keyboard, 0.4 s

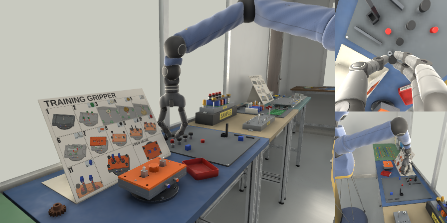R 22 276 949, 3 100 0, 99 -3 -11, 11, tips 0 -17 176, 15 17 178, -15 17 178. Base. Camera 342, 0 19 98, 100 1 0

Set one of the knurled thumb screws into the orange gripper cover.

> d59 r8 s28 q22 x11
